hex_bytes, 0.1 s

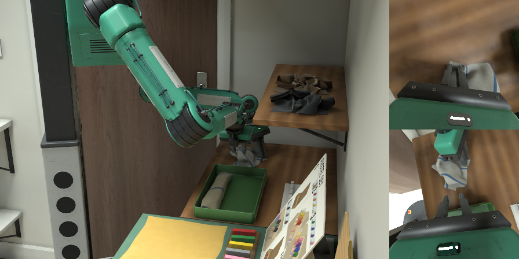R 154 738 1749, 17 85 50, 94 0 -33, 27. L 253 812 1865, 25 94 -23, -71 1 -71, 13. Base. Camera 1629, 0 35 94, 100 1 0

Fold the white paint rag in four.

800800800800800800C03800800800800800800E8E800800800
